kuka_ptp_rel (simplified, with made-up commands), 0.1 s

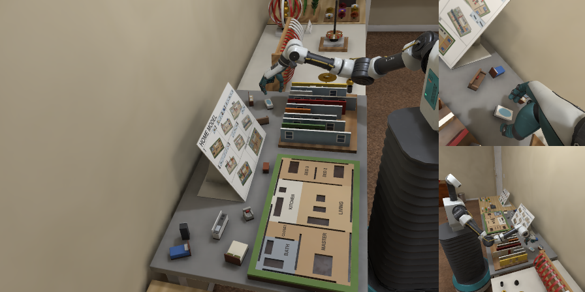R joints 32 44 77 46 -74 -10, 549 -524 104, -1 0 -100, 100 1 -1, 55, tips 15 12 125, 24 82 126, 6 83 125, -10 40 65, -21 39 59. Torso joints 331. Base. Camera 647 1077 1078, 9 -78 -62, -99 -3 -12

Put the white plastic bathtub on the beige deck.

PTP_REL {A1 4.10, A2 -1.34, A3 -7.74, A4 1.20, A5 0.68, A6 -8.06}
GRIP(58.2)
SET_middle({middle_x -1.0, middle_y 0.4, middle_z 0.0})
SET_little({little_x -0.2, little_y 0.1, little_z 1.1})
